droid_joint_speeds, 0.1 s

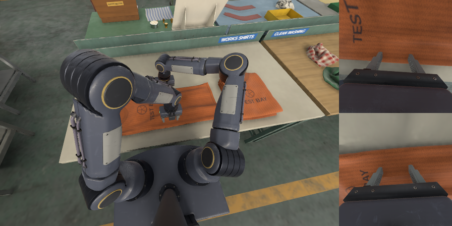R joints 13 63 50 82 -66 76 -126, 533 -72 46, 0 0 -100, 0 -100 0, 70. L joints -55 49 -13 107 -7 40 51, 332 -71 45, 0 1 -100, 0 -100 -1, 70. Torso joints 477. Base. Camera 37 -12 672, 47 -8 -88, -18 -98 0

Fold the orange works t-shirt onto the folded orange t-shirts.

[0.02, 0.07, 0.04, -0.02, -0.08, 0.01, 0.02, 0.36, 0.01, 0.04, 0.00, 0.01, 0.00, -0.05, 0.00, 0.36, -0.006, 0.000, 0.000, 0.00]
